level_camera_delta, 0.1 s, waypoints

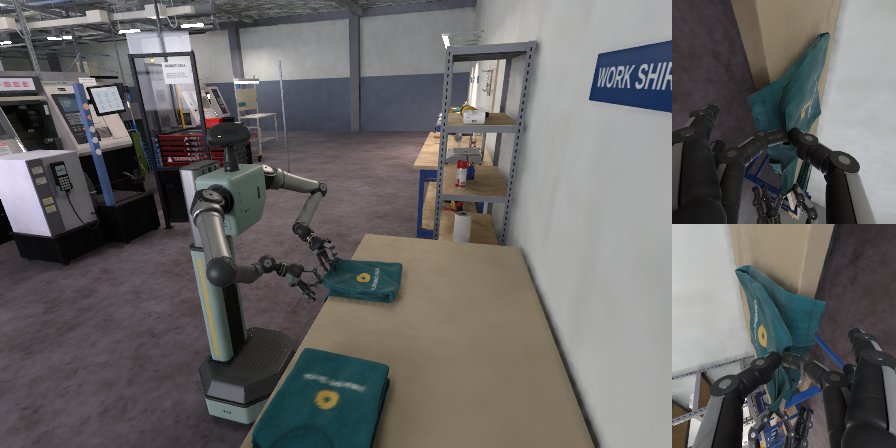R -100 782 1332, 91 42 6, -41 91 -4, 0, tips 0 -12 144, 23 78 145, 0 4 142, -23 78 145. L -31 783 1533, 69 42 -59, 32 -91 -26, 0, tips 0 13 143, 23 -78 145, 0 -4 141, -23 -78 145. Base. Camera 822, -1 36 93, 100 3 0

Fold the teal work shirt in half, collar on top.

R500492500500500500500t500498500i500516491m500506502r500518490 L499492501t500503500i500483490m500493503r500482490 B501500500
